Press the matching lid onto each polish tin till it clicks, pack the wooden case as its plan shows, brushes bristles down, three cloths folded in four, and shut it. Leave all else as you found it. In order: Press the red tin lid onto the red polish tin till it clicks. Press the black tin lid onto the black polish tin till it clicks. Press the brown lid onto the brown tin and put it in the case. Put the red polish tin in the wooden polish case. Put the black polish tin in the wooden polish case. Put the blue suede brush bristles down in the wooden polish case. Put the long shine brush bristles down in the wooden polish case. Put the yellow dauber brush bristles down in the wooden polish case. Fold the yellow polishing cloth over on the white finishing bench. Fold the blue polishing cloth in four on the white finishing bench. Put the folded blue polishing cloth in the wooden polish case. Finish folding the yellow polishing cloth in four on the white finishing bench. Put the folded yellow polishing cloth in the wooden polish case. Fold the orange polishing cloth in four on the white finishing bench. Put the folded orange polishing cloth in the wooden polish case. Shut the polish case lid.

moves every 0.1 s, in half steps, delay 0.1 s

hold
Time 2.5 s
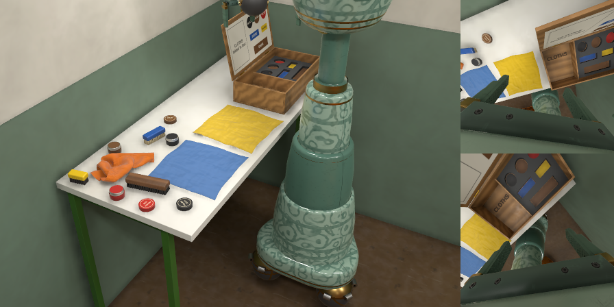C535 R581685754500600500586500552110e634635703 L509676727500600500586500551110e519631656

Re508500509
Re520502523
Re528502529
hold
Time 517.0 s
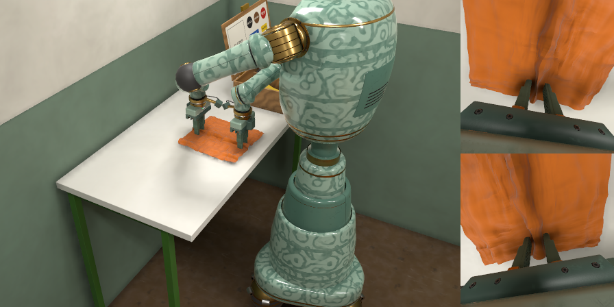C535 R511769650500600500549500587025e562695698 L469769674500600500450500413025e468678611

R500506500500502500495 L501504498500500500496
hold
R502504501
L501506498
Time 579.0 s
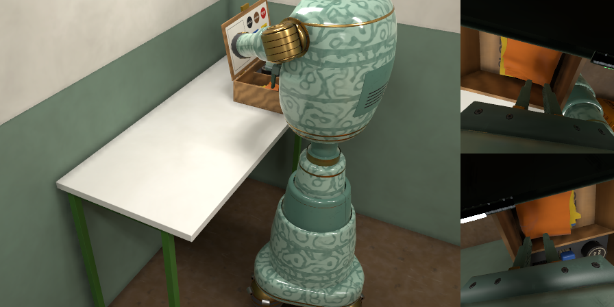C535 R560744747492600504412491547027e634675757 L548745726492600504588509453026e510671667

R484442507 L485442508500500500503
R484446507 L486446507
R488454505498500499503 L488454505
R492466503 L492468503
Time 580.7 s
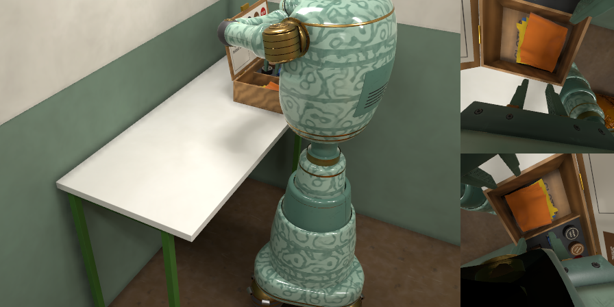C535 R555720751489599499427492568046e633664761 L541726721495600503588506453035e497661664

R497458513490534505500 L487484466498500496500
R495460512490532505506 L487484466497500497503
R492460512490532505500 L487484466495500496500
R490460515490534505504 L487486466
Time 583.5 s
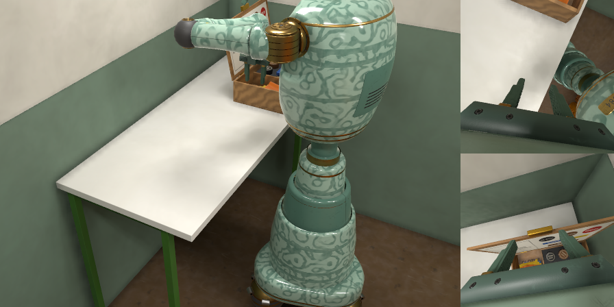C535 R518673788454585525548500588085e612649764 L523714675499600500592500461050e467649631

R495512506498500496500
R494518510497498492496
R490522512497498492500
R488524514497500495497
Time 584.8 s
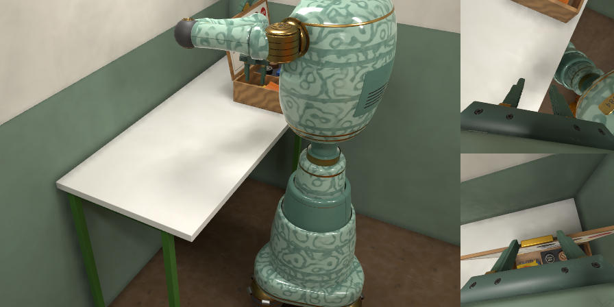C535 R514682792458588522547500588076e605652763 L523714675499600500592500461050e467649631

R500498500500500500497
R500498497500500500497
R500500497500500500497
R501500498500500500497
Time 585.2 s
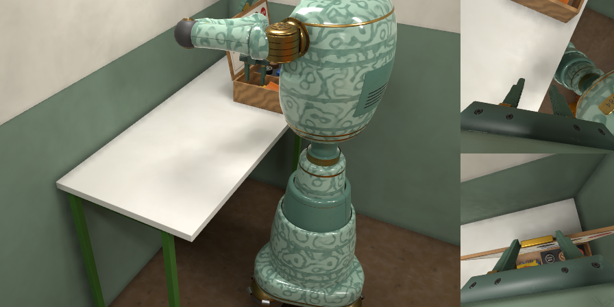C535 R514682792459588522547500588070e605652763 L523714675499600500592500461050e467649631

R500500500500500500497
R500498500500500500497
R501498498500500500497
R501498498500500500497
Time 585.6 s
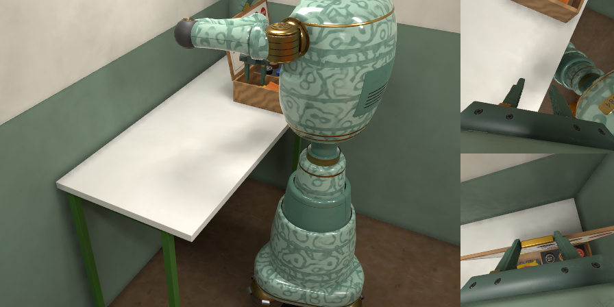C535 R514682792459588522547500588064e605652763 L523714675499600500592500461050e467649631

R501500498500500500497
R500500500500500500497
R500498500500500500497
R501498498500500500497
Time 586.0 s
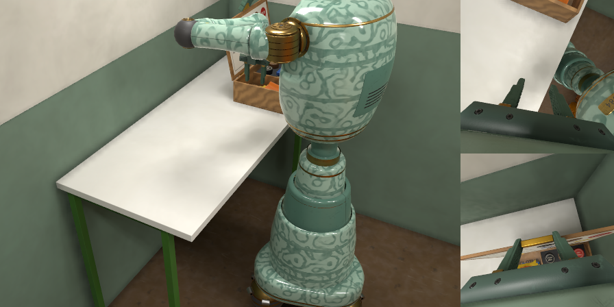C535 R514682792459588522547500588060e605652763 L523714675499600500592500461050e467649631

hold
R501498498500500500497
R501498498500500500497
R501498498500500500497
R501498498500500500497
R501498498500500500497
R501498498500500500497
R501498498500500500497
R501498498500500500497
R501498498500500500497
R503498497500500500497
R503498497500500500497
R501498498
hold
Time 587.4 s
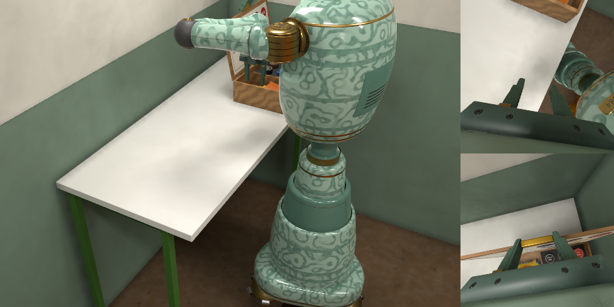C535 R514682792459588522547500588060e606652763 L523714675499600500592500461050e467649631

R503498497
R508496494502500501497
R518494489
R527492484502500501500
R537492479502500504497
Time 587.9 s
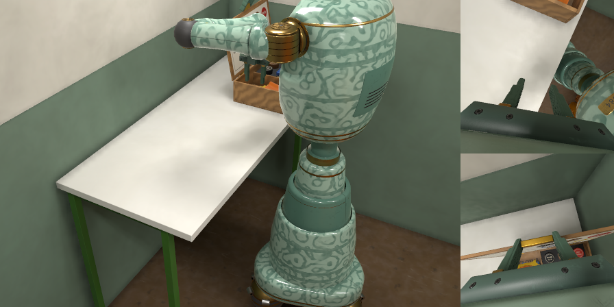C535 R517682790458588523547499588060e610652764 L523714675499600500592500461050e467649631

R543492474502500504500
R547494472502500504500
R549496471
R549498471500500503500
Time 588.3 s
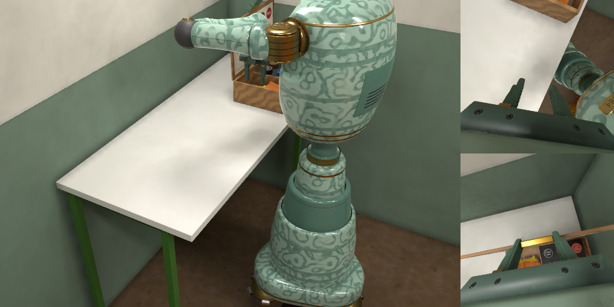C535 R527681785455586525547500588060e622652765 L523714675500600500592500461050e467649631

R547502472502500504500
R547504472502500504500
R547506472500500503500
R546508471502500501500
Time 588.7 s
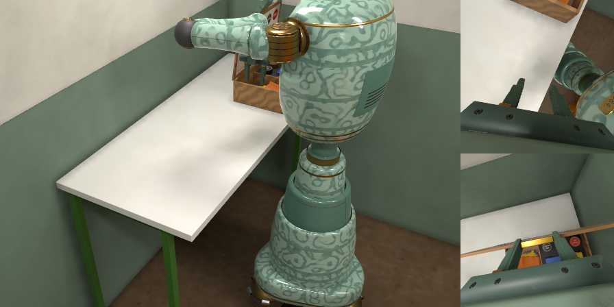C535 R535681781452584526547500588060e634653764 L523714675500600500592500461050e467649631

R546512471502500504500
R543512474
R538512477502500501500
R528510482502500501500
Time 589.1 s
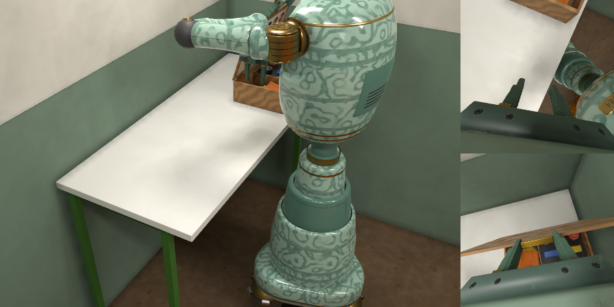C535 R546684775450582527547500588060e645652761 L523714675499600500592500461050e467649631

R520508486
R511504491500500500500
hold
hold
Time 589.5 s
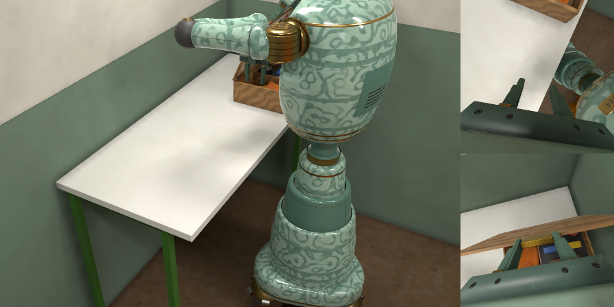C535 R549686774449581528547500588060e648652760 L523714676499600500592500461050e467649631

hold
R504502495500500500497
R509504492500500500497
R520510488502500501500
R529516485500500503500
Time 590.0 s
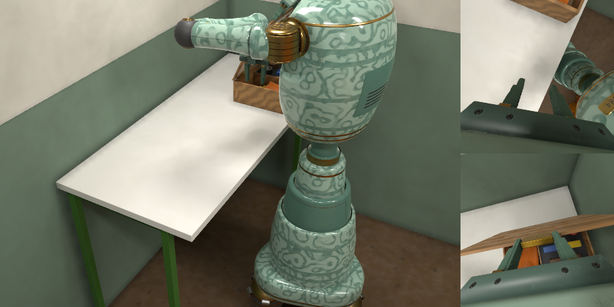C535 R550686773448581528547500588060e651652759 L523714675499600500592500461050e467649631

R535524480502500504500
R539528478502500504500
R541532477502500504500
R539532478502500504500
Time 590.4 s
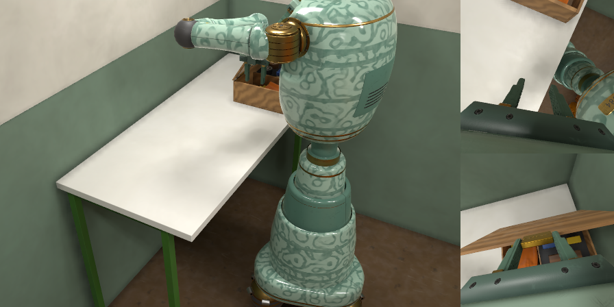C535 R558691769446579529547500588060e661649754 L524714675499600500592500461050e467649631

R539534478
R537536479503500503500
R535538480502500504500
R533540480502500504500
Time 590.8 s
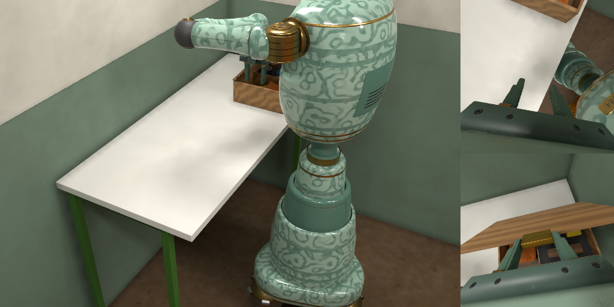C535 R566698764443577530547500588060e669645748 L523714675499600500592500461050e467649631

R531542482502500504500
R531542482502500504500
R528544482502500504500
R527546484502500504500
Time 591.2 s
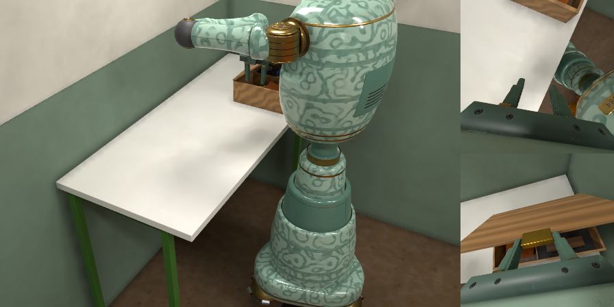C535 R572707761441574532547500588060e674642744 L523714675499600500592500461050e467649631

R526546485502500504500
R523546485502500504500
R519542487
R515538489502500501500
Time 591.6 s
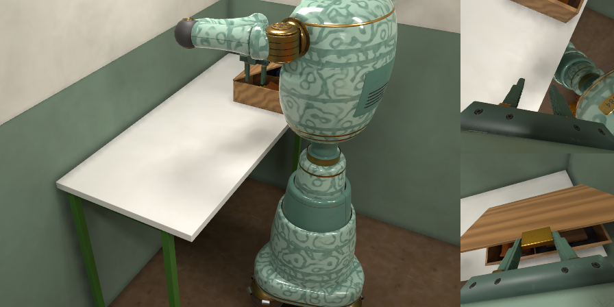C535 R578717758438571533547500588060e675643744 L523714675499600500592501461050e467649631

R511526491502500501500
R505516494
R504506495500500500500
hold
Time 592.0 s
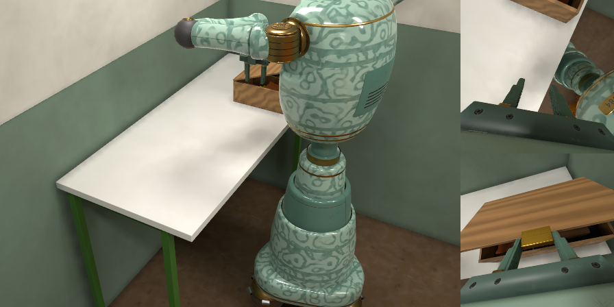C535 R580723757437570533547500588060e674644744 L523714676499600500592500461050e467649631

hold
hold
R500500497
R503504497
R504510498502500501500
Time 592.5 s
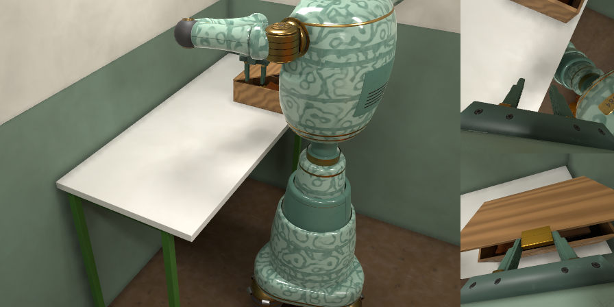C535 R580723757437570533547500588060e674644744 L523714675499600500592500461050e467649631

R507518498
R508524497502500501500
R508528497502500501500
R508530497502500501500
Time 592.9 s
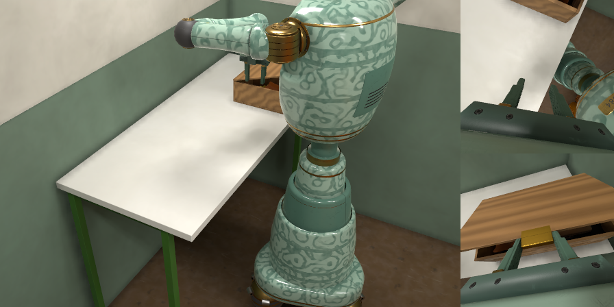C535 R581728756436569534547500588060e673646745 L523714675499600500592501461050e467649631

R508530497502500501500
R508530497500500503500
R507532498500500503500
R505532497502500501500
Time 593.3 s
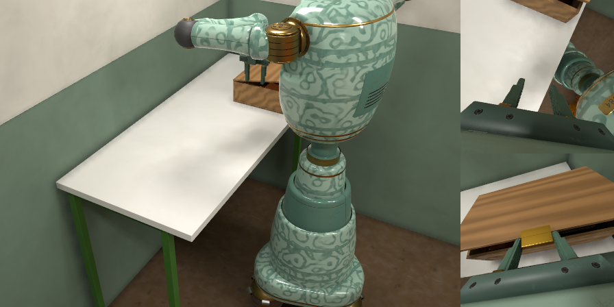C535 R583735755434567535547500588060e672650746 L523714675499600500592500461050e467649631

R504530498502500501500
R504528498502500501500
R503524500
R503518500
